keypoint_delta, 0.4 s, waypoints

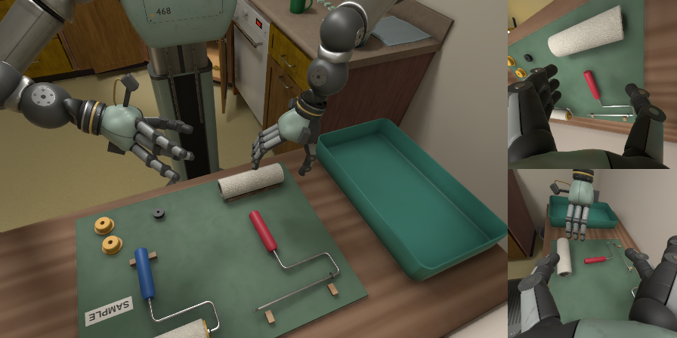R -121 407 440, 93 37 6, 18 -30 -94, 103, tips 0 -62 145, 23 103 129, 0 58 147, -23 103 129. L 79 524 496, -30 95 -11, 95 31 -1, 104, tips 0 62 145, 23 -59 147, 0 -59 147, -23 -59 147. Base. Camera 677, 2 74 67, 100 -3 0

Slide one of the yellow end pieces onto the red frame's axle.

R449528501473557430502493539t500511500i500500500m500486500r500500500 L441542396529482558581543491t500489500i500518500m500518500r500518500 B500500500
